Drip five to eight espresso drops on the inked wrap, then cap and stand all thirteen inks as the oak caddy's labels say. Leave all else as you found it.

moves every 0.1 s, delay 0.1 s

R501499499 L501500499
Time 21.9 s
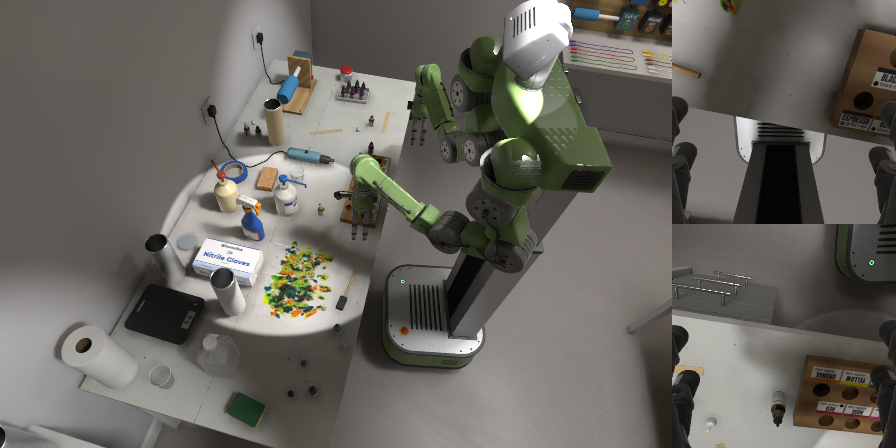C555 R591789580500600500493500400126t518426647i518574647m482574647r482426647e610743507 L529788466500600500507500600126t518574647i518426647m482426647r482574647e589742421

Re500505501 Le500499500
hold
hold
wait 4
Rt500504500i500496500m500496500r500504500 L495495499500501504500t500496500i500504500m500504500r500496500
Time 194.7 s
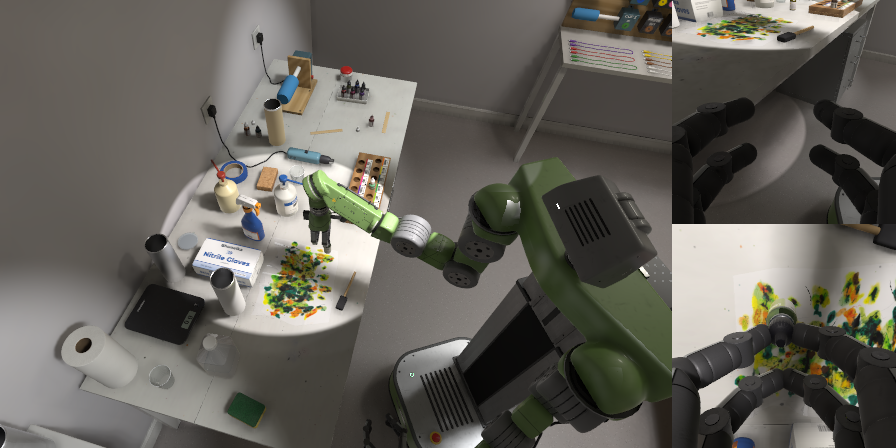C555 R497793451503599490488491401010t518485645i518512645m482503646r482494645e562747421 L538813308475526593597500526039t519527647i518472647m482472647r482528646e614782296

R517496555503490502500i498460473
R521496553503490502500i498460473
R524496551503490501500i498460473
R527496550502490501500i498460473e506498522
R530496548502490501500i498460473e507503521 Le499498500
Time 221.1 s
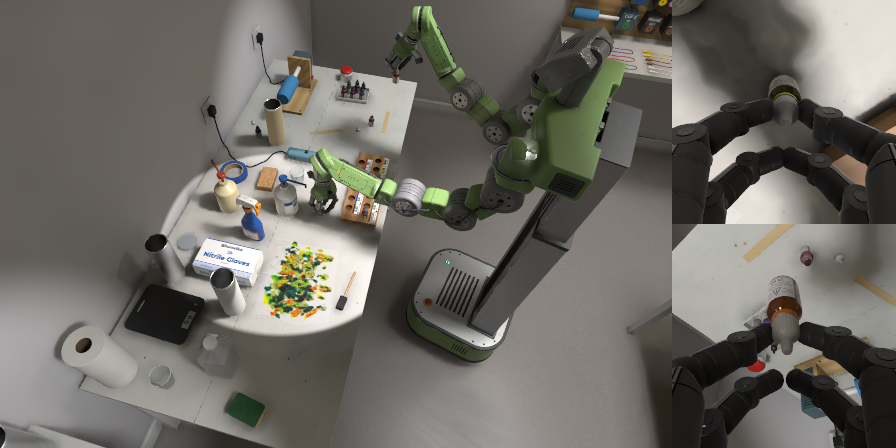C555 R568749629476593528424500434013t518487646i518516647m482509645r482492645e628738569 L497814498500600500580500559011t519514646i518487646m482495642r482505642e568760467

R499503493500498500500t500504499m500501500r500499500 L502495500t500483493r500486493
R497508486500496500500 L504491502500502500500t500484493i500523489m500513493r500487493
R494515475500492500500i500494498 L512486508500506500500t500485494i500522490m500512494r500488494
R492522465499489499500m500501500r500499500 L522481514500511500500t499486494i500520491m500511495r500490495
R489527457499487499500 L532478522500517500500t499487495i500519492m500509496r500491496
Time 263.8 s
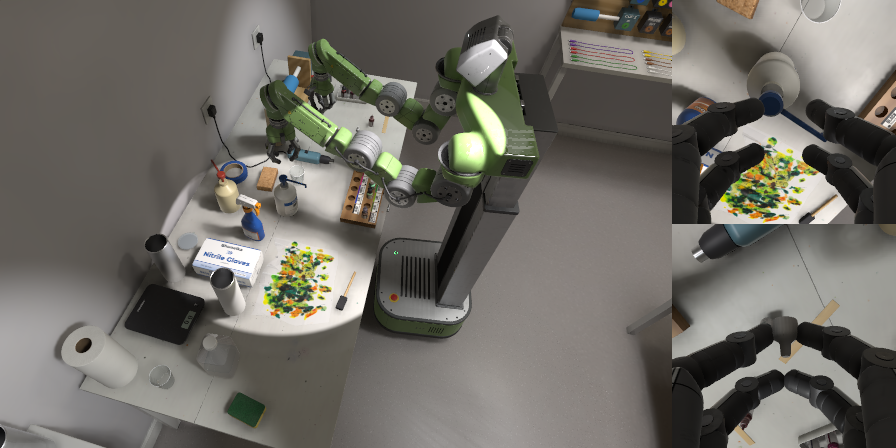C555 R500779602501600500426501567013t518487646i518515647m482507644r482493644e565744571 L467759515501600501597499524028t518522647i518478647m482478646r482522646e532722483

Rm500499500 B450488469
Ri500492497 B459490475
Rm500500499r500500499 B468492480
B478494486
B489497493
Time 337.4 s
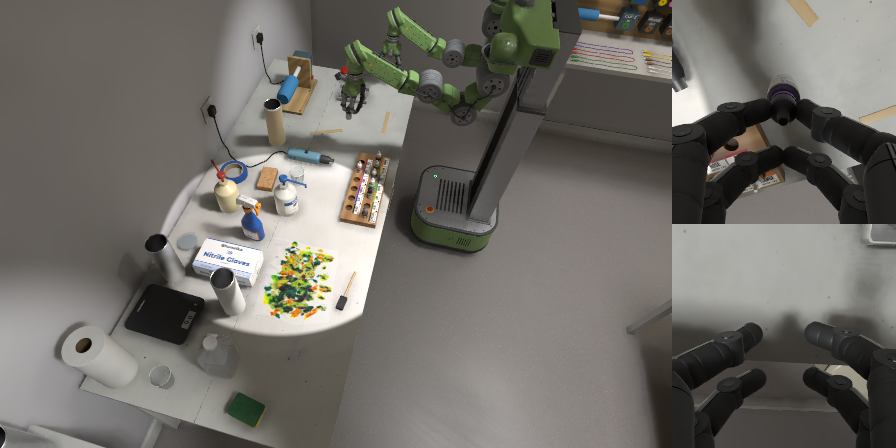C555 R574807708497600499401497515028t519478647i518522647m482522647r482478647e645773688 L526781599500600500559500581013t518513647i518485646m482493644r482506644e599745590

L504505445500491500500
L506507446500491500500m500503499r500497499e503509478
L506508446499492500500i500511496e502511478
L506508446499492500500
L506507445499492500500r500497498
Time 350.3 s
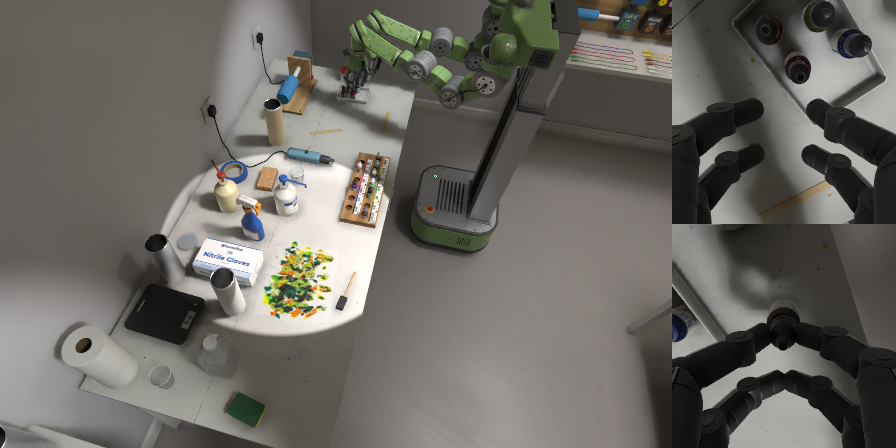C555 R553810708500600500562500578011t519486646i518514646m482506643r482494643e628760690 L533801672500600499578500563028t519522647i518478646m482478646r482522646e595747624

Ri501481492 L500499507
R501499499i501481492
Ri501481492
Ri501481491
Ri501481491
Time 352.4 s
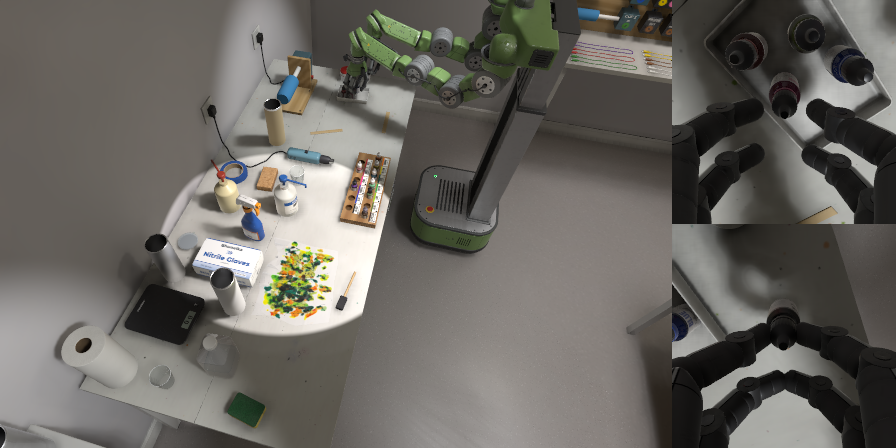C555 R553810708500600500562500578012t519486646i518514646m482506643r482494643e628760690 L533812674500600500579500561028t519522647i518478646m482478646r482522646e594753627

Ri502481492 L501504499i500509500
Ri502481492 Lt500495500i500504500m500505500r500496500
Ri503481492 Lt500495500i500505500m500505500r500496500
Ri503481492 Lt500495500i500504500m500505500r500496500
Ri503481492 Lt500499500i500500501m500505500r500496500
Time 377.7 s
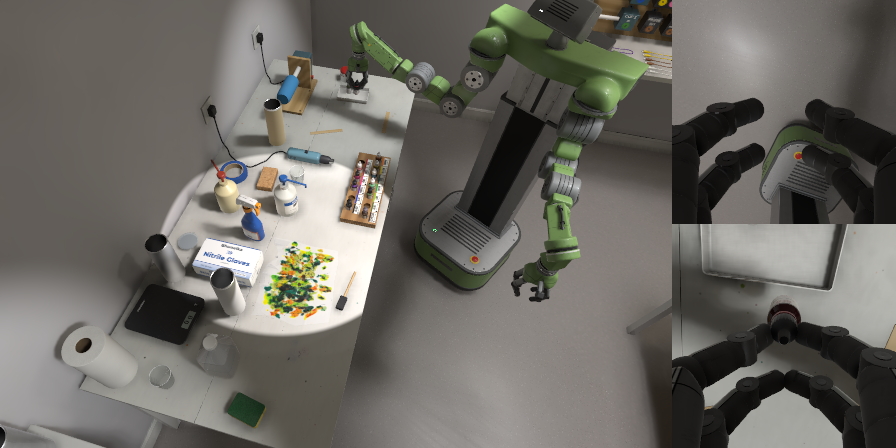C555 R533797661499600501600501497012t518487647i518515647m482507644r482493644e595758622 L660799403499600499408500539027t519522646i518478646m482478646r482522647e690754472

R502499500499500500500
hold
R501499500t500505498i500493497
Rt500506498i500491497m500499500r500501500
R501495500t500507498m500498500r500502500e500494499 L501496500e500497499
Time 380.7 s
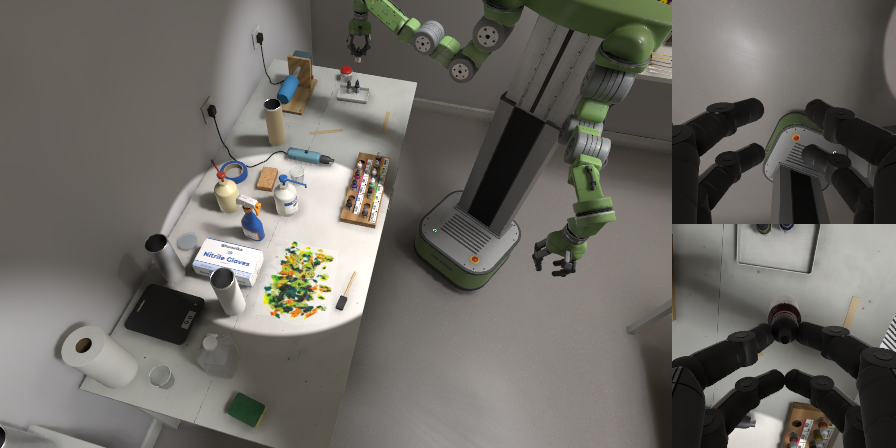C555 R533755661500600500600500497012t518487647i518515647m482508644r482492644e595715622 L660757403499600499408500539027t519522646i518478646m482478646r482522647e690712472

R500503488500509500500t500504498i501494498m500502501r500498501
R500508476500517500500i501493497e505507486
R499512464500526500500t500506498i501491497m500498499r500502499e507508479
R498515455500532500500t500507498i501490497m500496499r500504499e509511476
R499517452500536500500t500508497i501489496m500495498r500505498 L502500500
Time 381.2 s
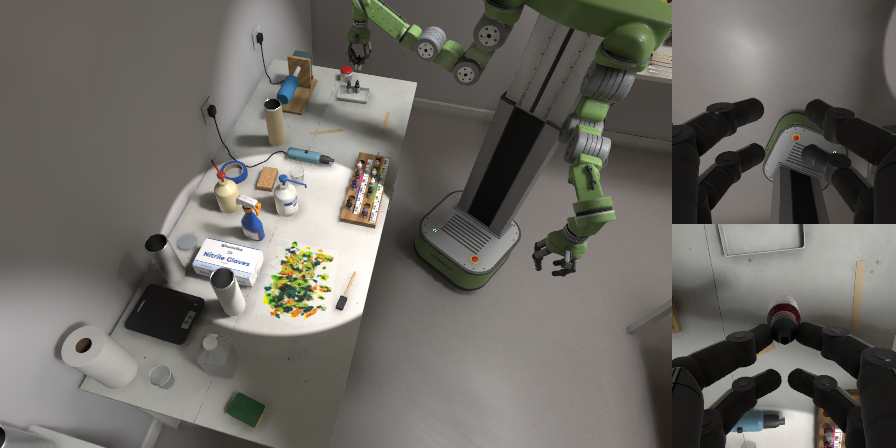C555 R532759650500600500595500468013t518487646i518515647m482509645r482491645e597718617 L660756403499600499408500539027t519522646i518478646m482478646r482522647e690712472

R499517450500538500500t500509497i501487495m500495498r500505498
R499518452500538500500i501487495e507518478
R499518453499538500500i501487495e508512479
R500518453499538500500i501487495
R501518452499538500500t500507497i501489496m500499500r500501500
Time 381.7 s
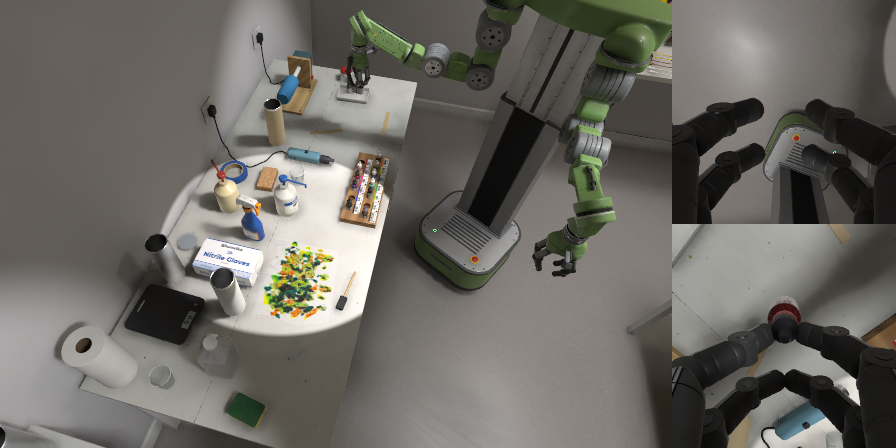C555 R531769624500600501553501415012t518487647i518515647m482507644r482493644e602727605 L660757403499600499408500539027t519522646i518478646m482478646r482522647e690712472

R501518453499538500500t500506497i501490496m500501500r500499500e505517482
R502518454499538500500t500505498i501491497
R503518454499538500500i501492497m500501500r500499500
R503518454499538500500t500507497i501490496m500498499r500502499
R504518454500538500500t500509496i501487495m500496498r500504498e504516484
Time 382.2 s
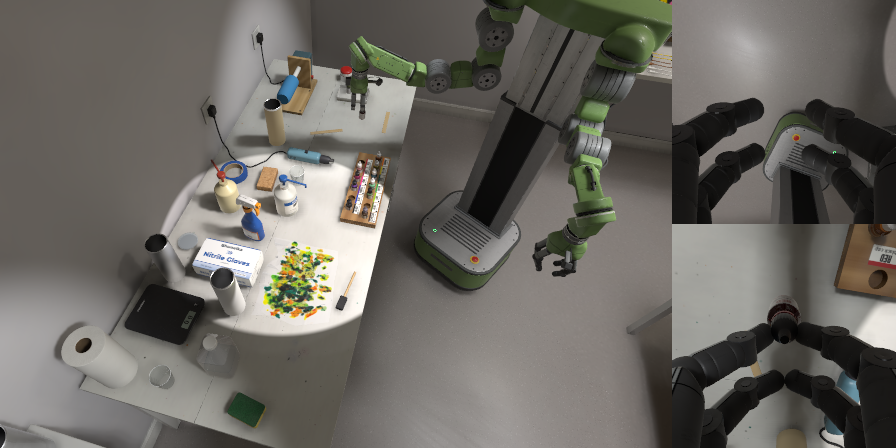C555 R531779599500600500488500401012t518487647i518515647m482508644r482492644e605737595 L660757403499600499408500539027t519522646i518478646m482478646r482522647e690712472

R505518453500539500500i501487495
R506518453499538500500t500509496i501486494m500495498r500505498
R506516458499535500500t500510496i501485494m500495498r500505498
R505513464499530500500i501484494m500494498r500506498
R504509475499521501500i501485494
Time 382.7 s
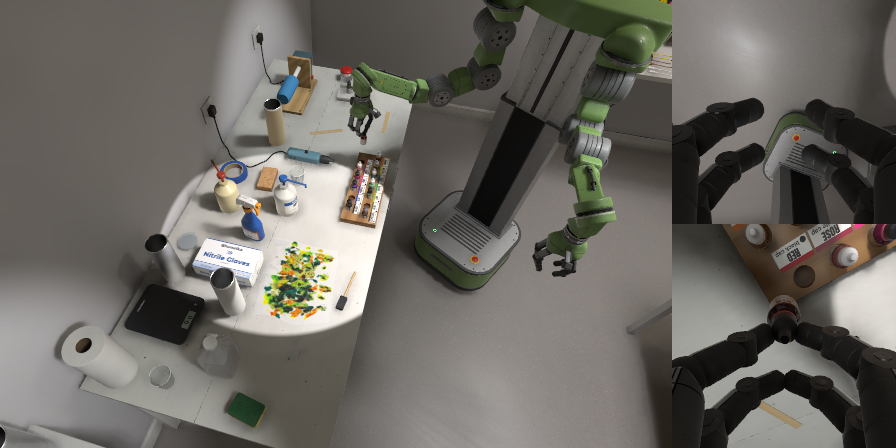C555 R534788575501600501429501429011t518487646i518515647m482506643r482494643e606747587 L660757403499600499408499539027t519522646i518478646m482478646r482522647e690712472

R503505485499512501500i501485494m500495498r500505498
R502502494500506500500t500508497i501488496m500497499r500503499
Rt500505498i501493498m500502501r500498501
Rt500504498i501494498m500504501r500496501
Rt500504499i502494498r500497501
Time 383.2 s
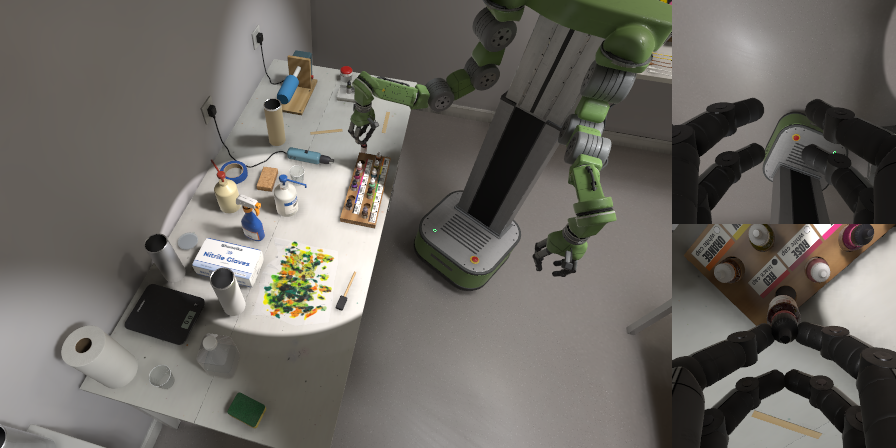C555 R534791569500600501419501442012t518487646i518515647m482507644r482493644e607750585 L660757403499600499408499539027t519522646i518478646m482478646r482522647e690712472

Ri502494498m500502501
Rt500505498i502492497m500499500r500501500
Ri502492497m500499500r500501500
Ri502493498
Ri502493498r500499500
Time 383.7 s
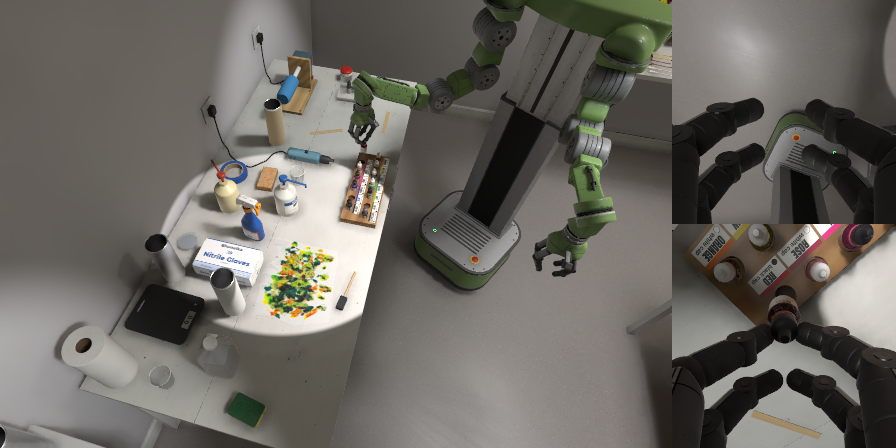C555 R534791569500600500419500442012t518487646i518515647m482509645r482491644e607750585 L660757403499600499408499539027t519522646i518478646m482478646r482522647e690712472

Ri502493498
Ri502493497
Ri502492497
R500501501i502492497r500501500
R500505501499499500500i502492497
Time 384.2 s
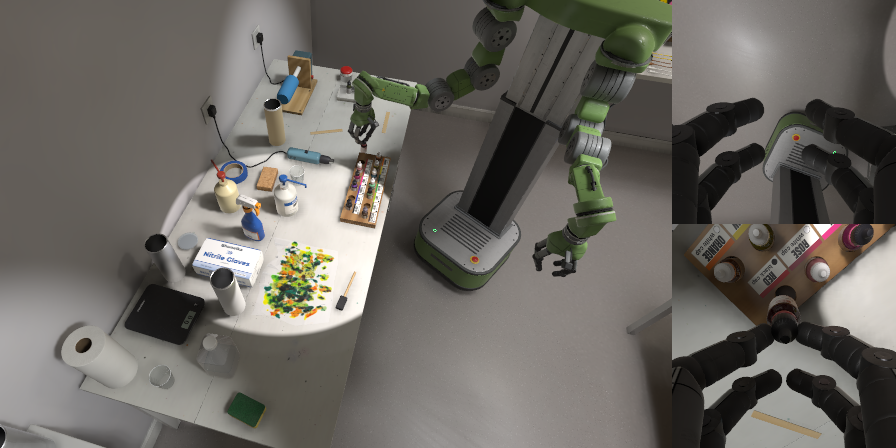C555 R534791569500600500419500442012t518487646i518515647m482509645r482490645e607750585 L660757403499600499408499539027t519522646i518478646m482478646r482522647e690712472

R499511502498497501500i502492497
R499520502498494501500i502492497
R498527502497493501500i502492497
R498531502497493501500t500506498i502492497m500499499r500501499
R498529502498494501500t500507498i502490497m500497499r500502499
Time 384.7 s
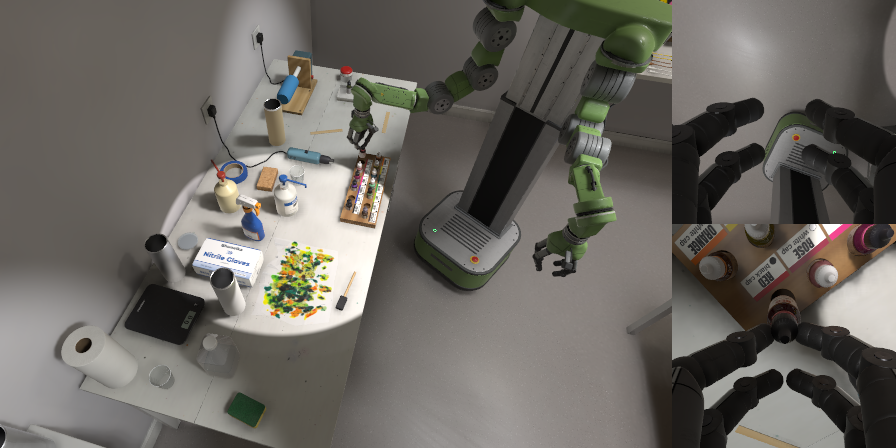C555 R533800570500600497424498435012t518487646i518515647m482509644r482491644e607754586 L660757403499600499408499539027t519522646i518478646m482478646r482522647e690712472

R500525502t500508497i502489496m500496498r500504498
R501519501499499501500t500509496i502487495m500495498r500504498
R501513501t500504498i502494498m500503501r500498501
R501508500i502494498r500497502
R501505501i502493498
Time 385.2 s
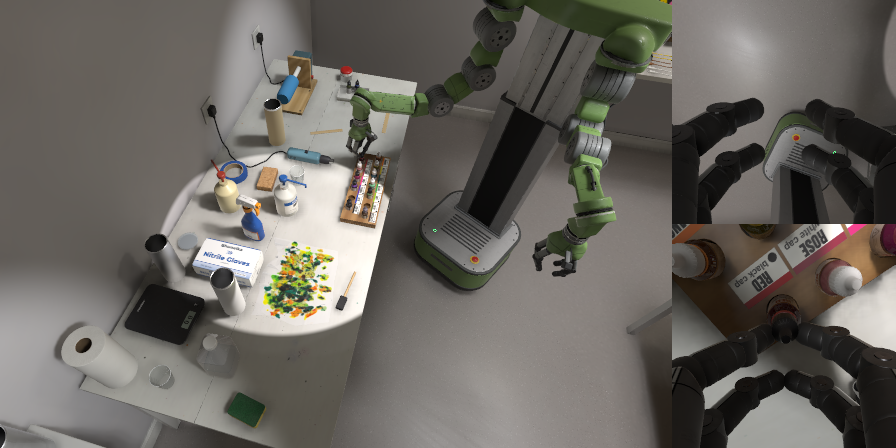C555 R532811570499600495427496432012t518487646i518515647m482508644r482492644e609758586 L660757403499600499408499539027t519522646i518478646m482478646r482522647e690712472

Rt500505498i502492497m500500501r500499500
R501501501t500506498i502491497m500498500r500502499
Ri502490496m500496498r500503498
Rt500508497i502488496m500496498r500504498
Ri502487495m500496498r500504498
Rt500505498i501492497m500498499r500502499
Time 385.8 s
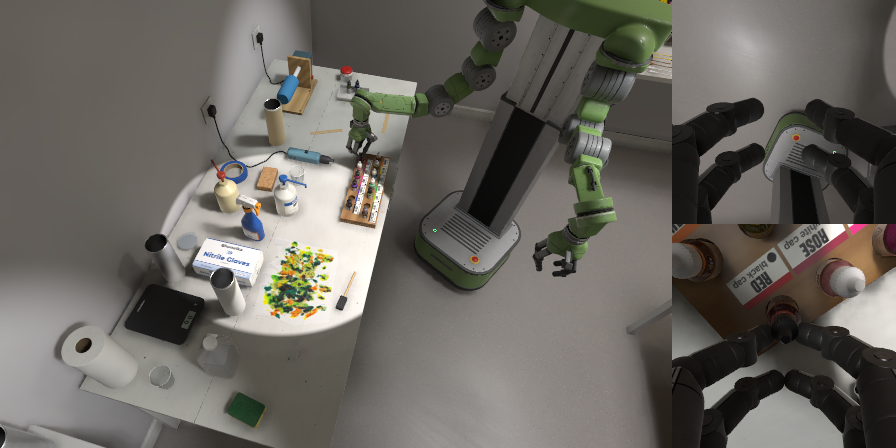C555 R533812570499600495427496432011t518487646i518515647m482507644r482493643e609759586 L660757403499600499408499539027t519522646i518478646m482478646r482522647e690712472

Rt500501500i500499500m500500501r500500501
Rt500499500i500501500m500502501r500498501
Rt500498500i500502500m500503500r500497500
Rt500497500i500502500m500503500r500497500
Rt500497500i500502500m500503500r500497500
Rt500494500i500506500m500509501r500492501
Rt500494500i500505500m500510502r500491502
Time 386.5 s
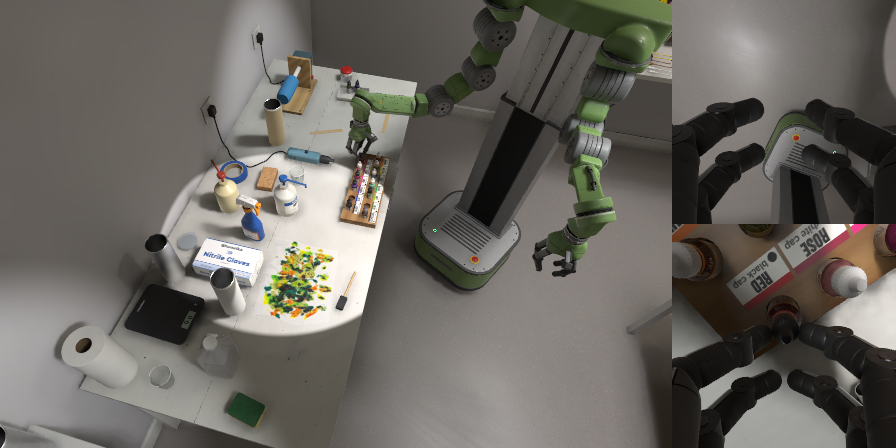C555 R533813570499600495427496432018t518484646i518518647m482510644r482490644e609759586 L660757403499600499408499539027t519522646i518478646m482478646r482522647e690712472

Ri500503500m500509502r500491502
hold
R501498500m500503501r500496501
R501494500
R500489503
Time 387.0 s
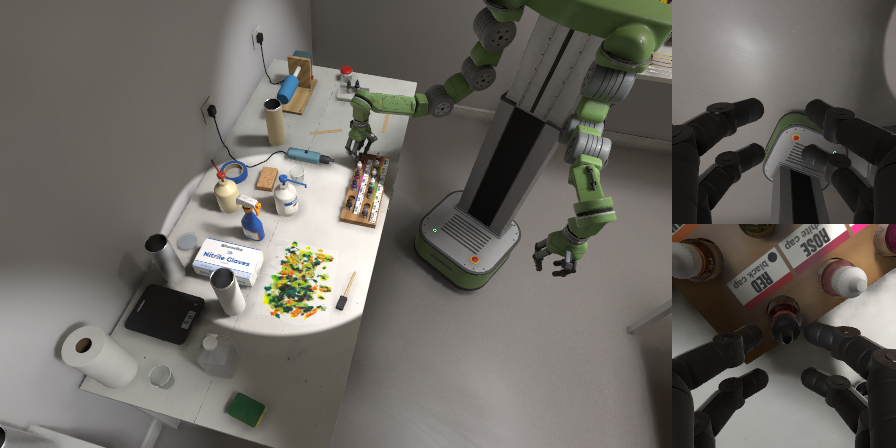C555 R533812570499600495427496432028t518478646i518522647m482520646r482480646e609759586 L660757403499600499408499539027t519522646i518478646m482478646r482522647e690712472

R499484508500502500500m500501500
R497483518500506500500
R494486532500511499500
R492490545500516499500
R492494555501520499500
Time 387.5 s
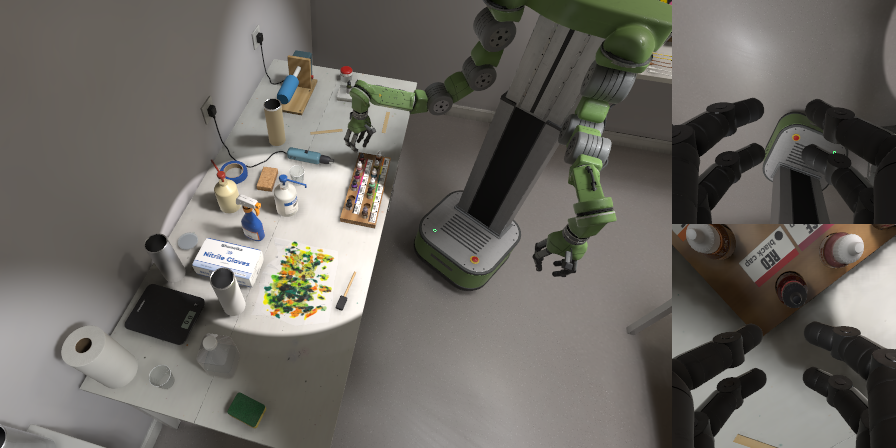C555 R531806577499600495421496438028t518478646i518522647m482522647r482478646e608757589 L660757403499600499408499539027t519522646i518478646m482478646r482522647e690712472

R494497559501521499500
R498498560501521499500e493494519
R501497561501521499500e495494519
R505498561501521499500e496496520
R506498560501521499500e495498520
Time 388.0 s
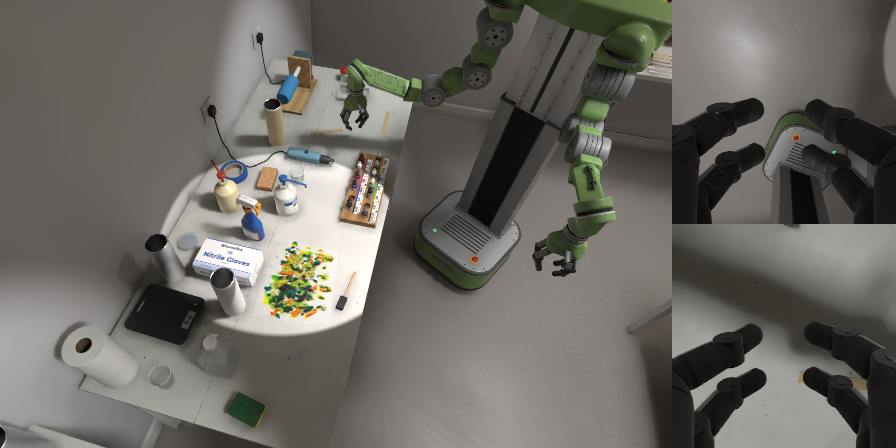C555 R529804607499600496404498471028t518478646i518522647m482522647r482478646e604754598 L660756403499600499408499539027t519522646i518478646m482478646r482522647e690711472

R505497559501521500500e494496521
R504497559501522500500e492493522
R501497558502522499500
R500497558502521499500
R501497559501521500500
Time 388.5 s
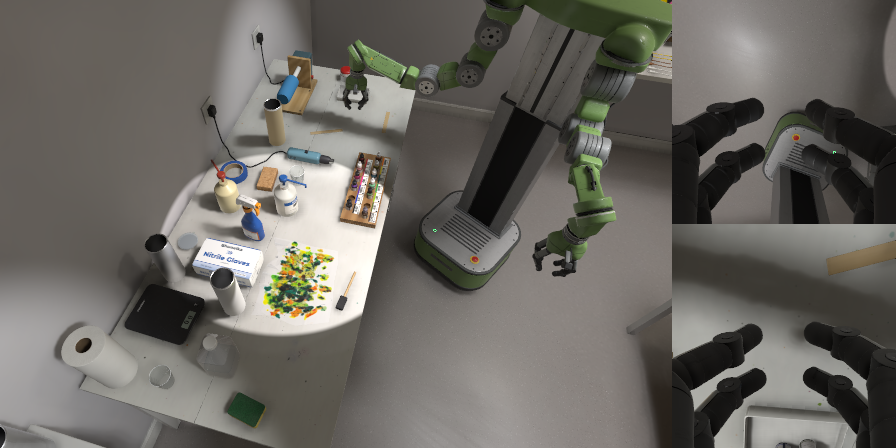C555 R530803638499600497401500510028t518478646i518522647m482522647r482478646e601751610 L660756403499600499408499539027t519522646i518478646m482478646r482522647e690712472

R503497558501521500500
R505497557501521500500
R509497558502521500500
R512497557502521500500
R514497553502520500500
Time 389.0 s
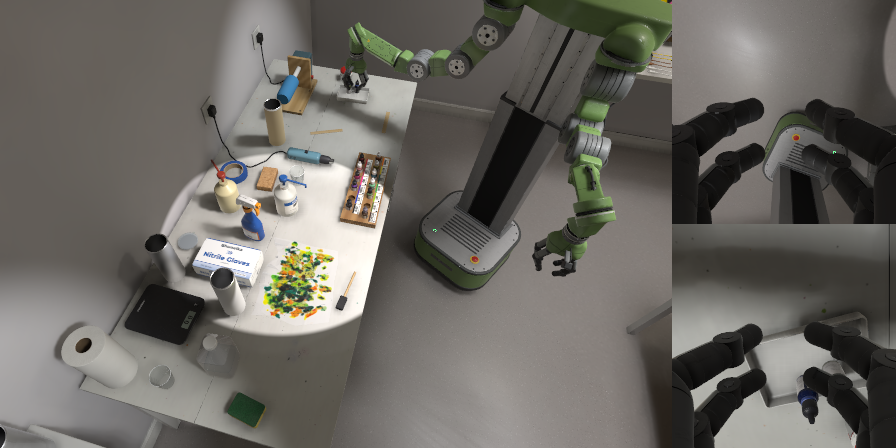C555 R532802669500600498412501547028t518478646i518522647m482522647r482478646e595744626 L660756403499600499408499539027t519522646i518478646m482478646r482522647e690712472

R515497549501519500500
R514498540501516500500
R510498527501511500500
R506498515501506500500
hold
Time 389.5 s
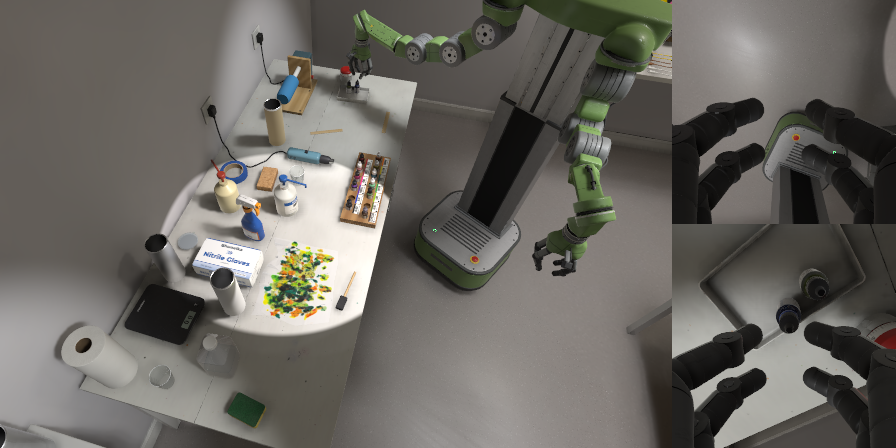C555 R538801692500600499430501572028t518478646i518522647m482522647r482478646e594736639 L660756403499600499408499539027t519522646i518478646m482478646r482522647e690712472

hold
hold
hold
hold
R502504501500500501500
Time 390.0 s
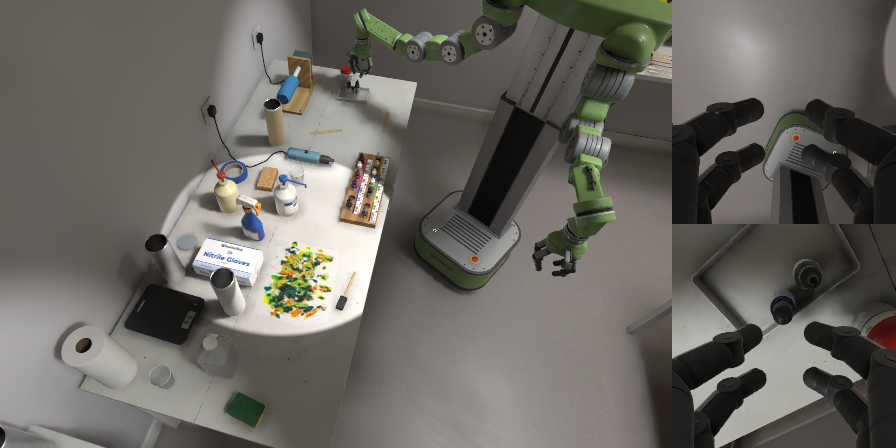C555 R539801694500600500432500573028t518478646i518522647m482522647r482478646e594735640 L660756403499600499408500539027t519522646i518478646m482478646r482522647e690712472

R502511501
R502518500
R501522500
R502522500
R501516501t500502500i500496499m500497500r500502500
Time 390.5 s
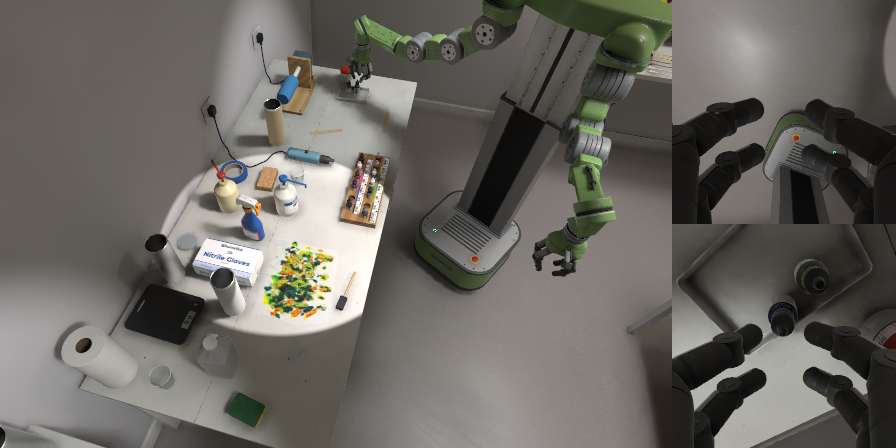C555 R539810694500600500432500573028t518478646i518522647m482522647r482478646e593736640 L660756403499600499408499539027t519522646i518478646m482478646r482522647e690712472

R501510500t500508500i500494499m500495500r500505500
R501504500t500504500i500494500m500495500
Rt500504500i500495500m500495500r500505500
Rt500504500i500496500m500495500r500505500
Rt500501500i500498500m500499500r500501500
